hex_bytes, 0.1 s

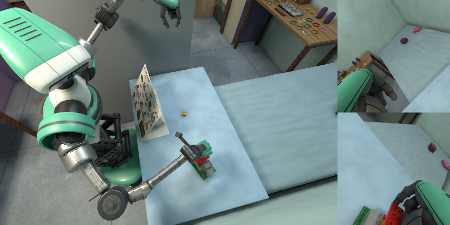R 144 840 273, -2 100 1, 83 1 56, 39, tips 15 10 124, 15 82 125, 6 45 63, -10 43 56, -22 41 51. L 6 395 718, 11 99 2, -99 11 -4, 14, tips 15 -27 124, 15 -67 125, 7 -43 74, -10 -40 66, -21 -39 60. Base. Camera 1697, -2 85 53, 100 3 0

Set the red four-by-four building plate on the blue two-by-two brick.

800800800800800800C22800800800800800800800800800800800800800800800800800800800800800DBC800800800800800800800800800800800800800800800800800800
